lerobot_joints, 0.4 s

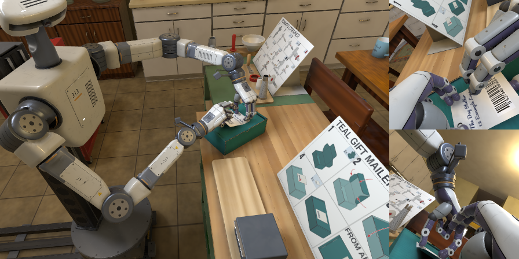R joints 39 10 -53 91 -18 -15 53, 629 140 127, 64 59 -50, 37 34 87, 53, tips 16 9 122, 23 77 125, 6 77 125, -10 40 66, -21 39 60. L joints 84 39 -84 69 101 -56 -18, 684 189 94, -7 -7 -100, -72 69 0, 39, tips 16 -20 124, 23 -74 125, 6 -74 125, -10 -40 67, -21 -39 60. Torso joints 637. Base. Camera 622 -670 763, -12 74 -66, 99 13 -4
{"right_j1.pos": 38.6, "right_j2.pos": 10.3, "right_j3.pos": -53.2, "right_j4.pos": 91.0, "right_j5.pos": -18.3, "right_j6.pos": -15.3, "right_j7.pos": 53.0, "right_grip.pos": 55, "right_thumb_x.pos": 15.7, "right_thumb_y.pos": 9.2, "right_thumb_z.pos": 122.3, "right_index_x.pos": 23.2, "right_index_y.pos": 77.0, "right_index_z.pos": 125.0, "right_middle_x.pos": 6.4, "right_middle_y.pos": 77.3, "right_middle_z.pos": 125.4, "right_ring_x.pos": -9.8, "right_ring_y.pos": 40.0, "right_ring_z.pos": 66.0, "right_little_x.pos": -21.2, "right_little_y.pos": 39.0, "right_little_z.pos": 59.6, "left_j1.pos": 83.8, "left_j2.pos": 39.3, "left_j3.pos": -84.4, "left_j4.pos": 68.7, "left_j5.pos": 100.9, "left_j6.pos": -55.5, "left_j7.pos": -17.5, "left_grip.pos": 41, "left_thumb_x.pos": 16.1, "left_thumb_y.pos": -20.0, "left_thumb_z.pos": 124.3, "left_index_x.pos": 23.3, "left_index_y.pos": -74.3, "left_index_z.pos": 125.3, "left_middle_x.pos": 6.4, "left_middle_y.pos": -74.5, "left_middle_z.pos": 125.4, "left_ring_x.pos": -9.9, "left_ring_y.pos": -40.1, "left_ring_z.pos": 66.6, "left_little_x.pos": -21.3, "left_little_y.pos": -39.3, "left_little_z.pos": 60.0, "t1.pos": 636.6, "forward.pos": 0.0, "left.pos": 0.0, "turn_left.pos": 0.0}

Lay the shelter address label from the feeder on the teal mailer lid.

{"right_j1.pos": 36.9, "right_j2.pos": 14.1, "right_j3.pos": -53.4, "right_j4.pos": 96.8, "right_j5.pos": -17.3, "right_j6.pos": -17.3, "right_j7.pos": 52.9, "right_grip.pos": 49, "right_thumb_x.pos": 14.3, "right_thumb_y.pos": 15.2, "right_thumb_z.pos": 123.1, "right_index_x.pos": 23.2, "right_index_y.pos": 77.1, "right_index_z.pos": 125.0, "right_middle_x.pos": 6.3, "right_middle_y.pos": 77.4, "right_middle_z.pos": 125.4, "right_ring_x.pos": -9.9, "right_ring_y.pos": 40.0, "right_ring_z.pos": 66.1, "right_little_x.pos": -21.5, "right_little_y.pos": 39.5, "right_little_z.pos": 59.5, "left_j1.pos": 83.3, "left_j2.pos": 39.4, "left_j3.pos": -84.4, "left_j4.pos": 68.7, "left_j5.pos": 100.9, "left_j6.pos": -55.2, "left_j7.pos": -17.9, "left_grip.pos": 44, "left_thumb_x.pos": 13.5, "left_thumb_y.pos": -17.1, "left_thumb_z.pos": 124.4, "left_index_x.pos": 23.3, "left_index_y.pos": -74.5, "left_index_z.pos": 125.3, "left_middle_x.pos": 6.4, "left_middle_y.pos": -74.6, "left_middle_z.pos": 125.5, "left_ring_x.pos": -9.9, "left_ring_y.pos": -40.0, "left_ring_z.pos": 66.7, "left_little_x.pos": -21.1, "left_little_y.pos": -39.3, "left_little_z.pos": 60.1, "t1.pos": 636.4, "forward.pos": 0.1, "left.pos": 0.0, "turn_left.pos": 0.0}
